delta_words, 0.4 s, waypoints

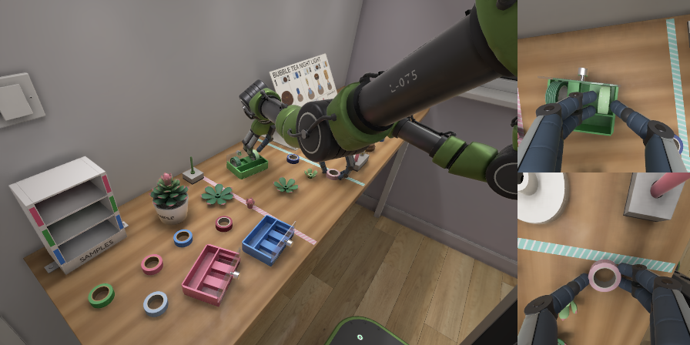R 271 536 772, 0 100 0, 91 0 -41, 38, tips 0 -28 145, 12 28 146, -12 27 146. L 9 500 836, -23 95 19, 77 6 63, 19, tips 0 18 144, 12 -18 146, -12 -18 146. Base. Camera 1354, 2 58 82, 100 -4 0

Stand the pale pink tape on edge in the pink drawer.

R left 8 up 21 near 1 tipnear 3 ccw 1 tipleft 3 close 15t500511497i500491498m500492498 L up 33 near 6 tipaway 4 ccw 2 tipright 3 open 12t500507501i500494500m500495500
